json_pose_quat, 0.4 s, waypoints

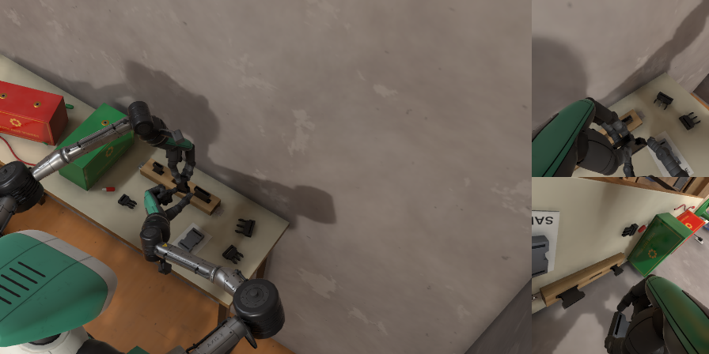R 585 51 937, 98 -15 -15, 7 90 -42, 26, tips 14 17 125, 14 70 126, 7 44 65, -10 42 57, -22 41 52. L 614 62 972, -34 -30 -89, -94 20 29, 7, tips 15 -34 124, 24 -56 126, 6 -57 125, -10 -40 59, -21 -39 54. Camera -225 -524 2455, 53 23 -82, 51 -86 9
{"right": {"position": [0.585, 0.051, 0.937], "rotation": [0.623, -0.110, 0.752, -0.189], "gripper": 0.026, "thumb": [0.014, 0.017, 0.125], "index": [0.014, 0.070, 0.126], "middle": [0.007, 0.044, 0.065], "ring": [-0.010, 0.042, 0.057], "little": [-0.022, 0.041, 0.052]}, "left": {"position": [0.614, 0.062, 0.972], "rotation": [0.233, 0.631, -0.740, 0.003], "gripper": 0.007, "thumb": [0.015, -0.034, 0.124], "index": [0.024, -0.056, 0.126], "middle": [0.006, -0.057, 0.125], "ring": [-0.010, -0.040, 0.059], "little": [-0.021, -0.039, 0.054]}}

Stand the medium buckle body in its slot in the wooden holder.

{"right": {"position": [0.553, 0.047, 0.930], "rotation": [0.608, -0.069, 0.769, -0.184], "gripper": 0.048, "thumb": [0.015, 0.001, 0.125], "index": [0.015, 0.089, 0.126], "middle": [0.007, 0.044, 0.071], "ring": [-0.010, 0.039, 0.061], "little": [-0.021, 0.038, 0.055]}, "left": {"position": [0.625, 0.076, 0.995], "gripper": 0.000, "thumb": [0.016, -0.050, 0.119], "index": [0.022, -0.047, 0.123], "middle": [0.005, -0.050, 0.122], "ring": [-0.009, -0.041, 0.057], "little": [-0.021, -0.040, 0.053]}}
